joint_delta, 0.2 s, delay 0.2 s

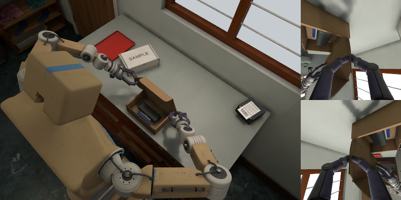R joints 87 51 -119 110 -6 -12 -9, 474 -155 159, 52 61 -60, -78 63 -3, 0, tips 0 -7 145, 0 7 146. L joints 72 52 -96 108 -19 -12 -15, 479 143 162, 49 -63 -60, 80 60 4, 0, tips 0 4 145, 0 -9 145. Torso joints 575. Base. Camera -52 -430 1227, 39 34 -85, 69 -73 2

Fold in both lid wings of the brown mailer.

R441465522599546246631500t500518490i500475486 L437470518607547249644500t500482490i500525486 T501 B500500500
